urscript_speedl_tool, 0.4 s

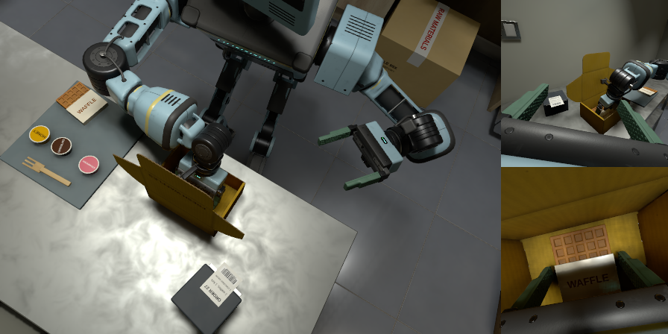R -27 930 311, -17 95 -26, -86 -1 51, 103. L 268 674 309, -94 7 -34, -32 21 92, 110. Base. Camera 1752, 12 91 39, 99 -13 0

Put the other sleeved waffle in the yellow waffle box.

speedl(in_tool([0.026, 0.002, -0.081, 0.00, 0.00, 0.00]), a=5) # right
rq_move(17) # right
speedl(in_tool([0.000, 0.000, 0.000, 0.00, 0.00, 0.00]), a=5) # left
rq_move(0) # left
set_base([0.000, 0.000, 0.000])
